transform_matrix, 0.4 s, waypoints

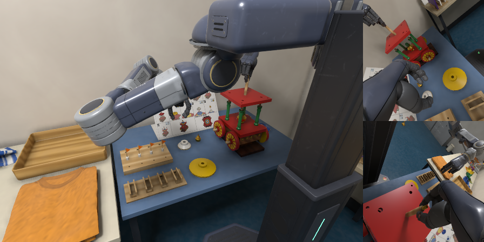R 413 -166 327, -2 2 -100, -47 88 3, 1, tips 15 36 124, 16 59 125, 6 45 63, -10 43 56, -22 42 51. L 334 219 243, 0 0 -100, -2 100 0, 36, tips 15 -21 124, 24 -72 125, 6 -72 126, -10 -40 66, -22 -39 60. Base. Camera -343 458 625, 82 -30 -49, -35 -94 -2
right matrix: -0.882 -0.470 -0.015 0.413 -0.471 0.882 0.022 -0.166 0.003 0.027 -1.000 0.327; gripper: 0.001; thumb: 0.015 0.036 0.124; index: 0.016 0.059 0.125; middle: 0.006 0.045 0.063; ring: -0.010 0.043 0.056; little: -0.022 0.042 0.051
left matrix: -1.000 -0.018 0.000 0.334 -0.018 1.000 0.000 0.219 0.000 0.000 -1.000 0.243; gripper: 0.036; thumb: 0.015 -0.021 0.124; index: 0.024 -0.072 0.125; middle: 0.006 -0.072 0.126; ring: -0.010 -0.040 0.066; little: -0.022 -0.039 0.060
base: 0.000 0.000 0.000

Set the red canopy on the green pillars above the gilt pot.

right matrix: -0.883 -0.470 -0.019 0.412 -0.470 0.882 0.022 -0.167 0.007 0.029 -1.000 0.312; gripper: 0.000; thumb: 0.017 0.052 0.118; index: 0.019 0.043 0.119; little: -0.021 0.041 0.052
left matrix: -1.000 -0.018 -0.002 0.334 -0.018 1.000 -0.001 0.219 0.002 -0.001 -1.000 0.243; gripper: 0.037; thumb: 0.015 -0.020 0.124; ring: -0.010 -0.040 0.065; little: -0.021 -0.039 0.059
base: 0.000 -0.001 0.000
